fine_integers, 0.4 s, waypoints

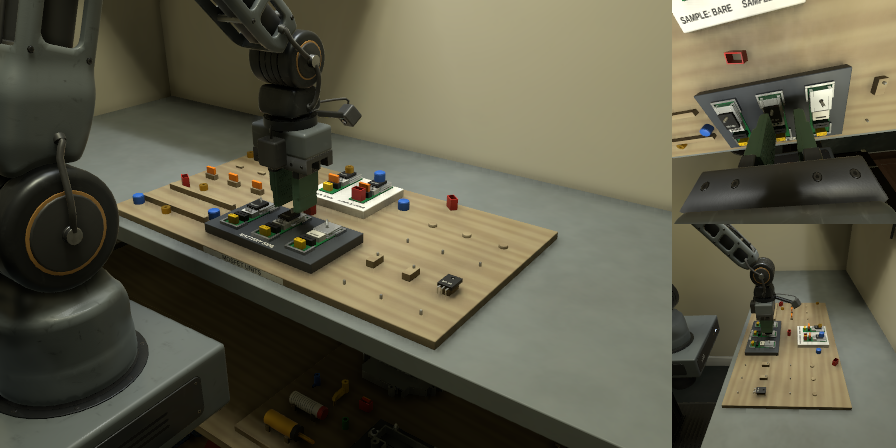R 414 -11 74, 1 0 -100, -5 -100 0, 26. Base. Camera -215 -549 426, 72 54 -43, 59 -81 -2
41444,-1051,7376,31378,-787,136,2580,0,0,0

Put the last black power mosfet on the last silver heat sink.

40927,-15315,7384,31410,-1203,148,2880,0,0,0
